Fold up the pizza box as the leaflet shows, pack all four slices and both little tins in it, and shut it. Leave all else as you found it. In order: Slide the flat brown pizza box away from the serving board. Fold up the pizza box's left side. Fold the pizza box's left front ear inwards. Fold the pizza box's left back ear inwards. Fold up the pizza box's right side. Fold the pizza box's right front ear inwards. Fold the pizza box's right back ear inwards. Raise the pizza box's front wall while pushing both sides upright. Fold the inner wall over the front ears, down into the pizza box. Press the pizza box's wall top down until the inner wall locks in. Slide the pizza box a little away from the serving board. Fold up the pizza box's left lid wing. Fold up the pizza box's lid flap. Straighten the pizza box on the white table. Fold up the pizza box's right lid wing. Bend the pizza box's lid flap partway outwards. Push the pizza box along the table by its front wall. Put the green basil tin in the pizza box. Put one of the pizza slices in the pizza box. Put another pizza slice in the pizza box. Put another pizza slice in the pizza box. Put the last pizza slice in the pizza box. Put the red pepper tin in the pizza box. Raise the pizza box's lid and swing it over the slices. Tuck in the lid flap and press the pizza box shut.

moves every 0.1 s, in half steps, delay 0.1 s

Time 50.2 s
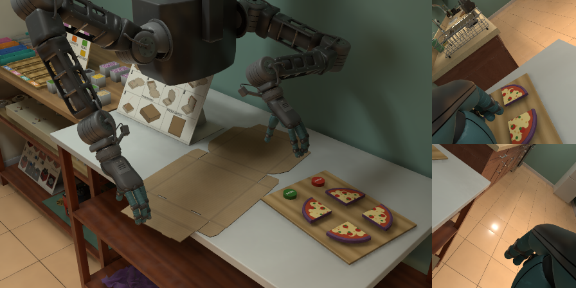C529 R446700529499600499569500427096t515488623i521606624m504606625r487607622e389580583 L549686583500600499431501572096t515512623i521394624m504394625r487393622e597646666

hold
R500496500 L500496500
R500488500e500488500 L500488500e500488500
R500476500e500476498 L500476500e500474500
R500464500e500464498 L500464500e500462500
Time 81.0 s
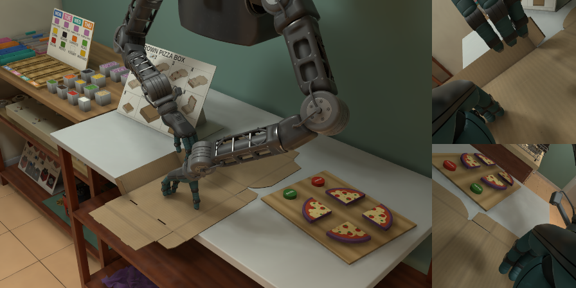C529 R476710614500600500570500428049t514515624i521579625m504579626r488580622e423650712 L475730582498600501569502428096t515508623i521396625m504396625r488395622e566639539

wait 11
Lt500498501m500503502
hold
hold
hold
hold
hold
Lt500498500m500503501
hold
Rt501494500i500506500m500506500r500506500 L506510498t500491503i500506501m500507501r500506500
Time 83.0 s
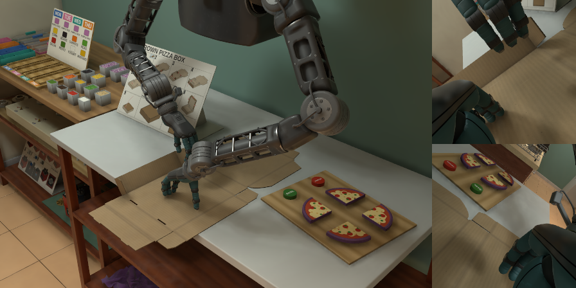C529 R476710614500600500570500428049t514515624i521579625m504579626r488580622e423650712 L475730582498600501569503428096t515508623i521396625m504396626r488395622e566639539

Rt501482500i500518500m500518500r500517500 L508488492498498496500t500483502i500514501m500512500r500512500
R498500498t501479500i500522500m500522500r500523500 L510464480500498498500t500485501m500512500r500512500
R484502482t500483499m500518499r500518499 L518462448506498504500t500493499i500509499m500510499r500511500
R464506468t500490499i500506500 L528476412512500510500t500495499i500509500m500511500r500512500
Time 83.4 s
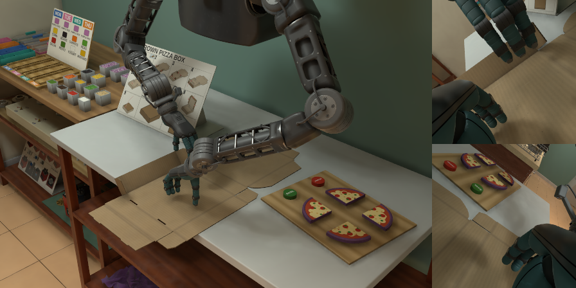C529 R476710614500600500570500428087t515496625i521599626m504598626r488599622e423650712 L477725579498600502569503428070t515493625i521410626m504407625r488407622e568637538

R456510460i500503500 L534486392514500514500t500497500i500510500m500512500r500512500
R458512460m500501500r500501500 L534486394514500514500t500496500i500505500m500506500r500505500
R458512462 L532490400516500514500t500497500i500504500m500505500r500504500
R460516462 L526496404516500516500m500503500
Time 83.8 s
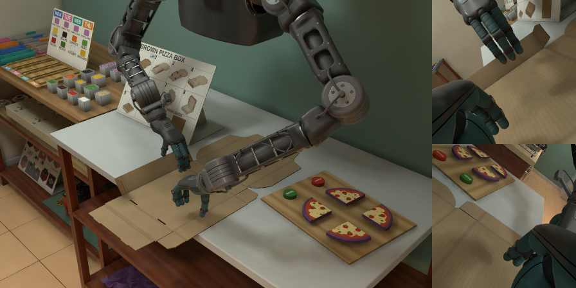C529 R467712606500600500570500428096t515490624i521602625m504604625r487605621e419651706 L484722558489599512569516429056t515489625i521419626m504418625r488419622e576628534

R474536462 L510514422518500518500t500497500i500502500
R488558464 L492536440520500520500t500495499i500504499
R498574476 L478552456522500522500t501484498i500510499m500505499
R500574486 L474554464520500520500t500499500i500499500m500501500
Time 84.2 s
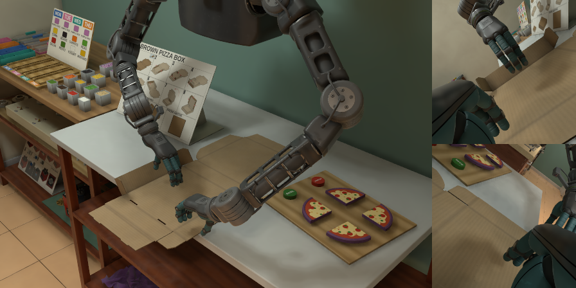C529 R462721598500600500570500428096t515490624i521602626m504604625r487605621e419653698 L485726542475593526565536433048t515485624i521423625m504421625r488421622e575633537

R502560496e522514488 L484536480512498512500m500499500
R500540500 L496514492
R502520500 L502502496500500500500
Rm500502501
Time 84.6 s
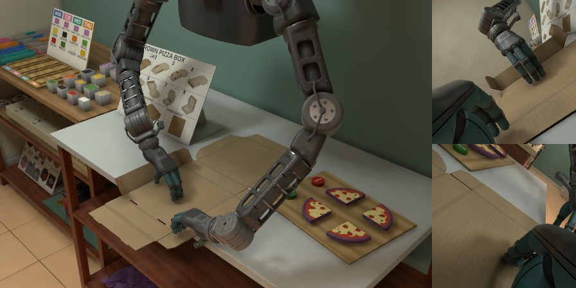C529 R462731597501600499570499428096t515489623i521602626m504602624r487605621e423655695 L482732539468589533562546437048t515484625i521421625m504421625r488421622e565642541

L500502500
Rm499503501 L500502502
Rt499501500 L484500518e498498498
Rm499504501 L468498534498500498500
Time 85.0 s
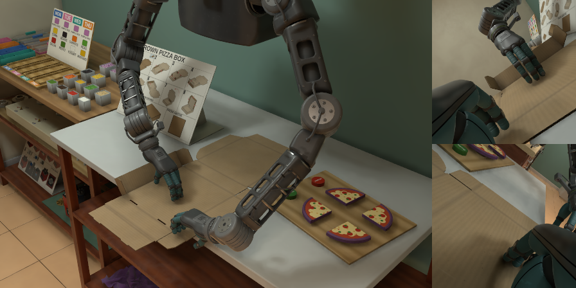C529 R462731596501600498570498428096t516489623i521602626m505602625r487605621e423655695 L481732539468589533562546436049t515485625i521421625m504421625r488421622e564642541

Rm499505501 L470492532492500492500
L478482524486500486500
Rm499505501 L484474518480500482500
L482468518478500478500t500494500
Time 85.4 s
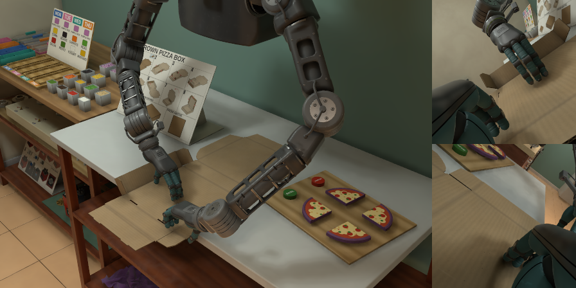C529 R462731596501600498570498428096t515489623i521602626m505601625r487605621e423655695 L476730545475593526565536433056t515492624i521421625m504421625r488421622e565640540

Rm498507500 L480468522476500476500t501490500
Rt499502500m498508500 L476468526476500476500t501487500
Rt499503500 L472472532476502476500t502485499
Rm499508500 L466476538478500478500t502484499e460474470
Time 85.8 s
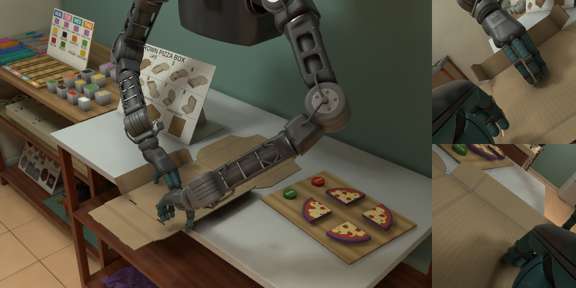C529 R462731596501600498569498428096t515489623i521602626m504603625r487605621e423655695 L473725548492599509569512429057t513493624i521421625m504421625r488421622e566633533

L458482548t503484499e458490482
Rt499503500 L454490552498500500500t503485499
Rt499504501m500504500 L460504546508500508500t502486499
L470512534512500510500t502485499
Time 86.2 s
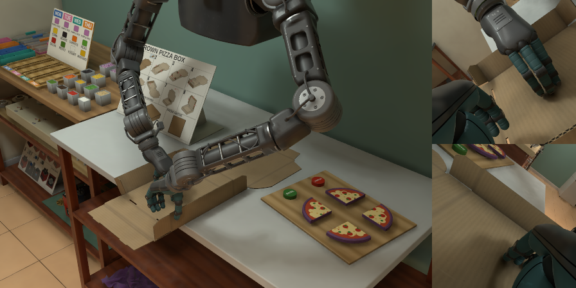C529 R462731596501600498569498428096t515490623i521602625m503608625r487605621e423655695 L465722556498600502570503428052t515488624i521421625m504421625r488421622e559630529

Rm500501500 L506506500502500502500
Rt500504501 L534494468490500490500t502487499
Rm501499500 L534494468490500490500
Rm501499501 Lt502495500
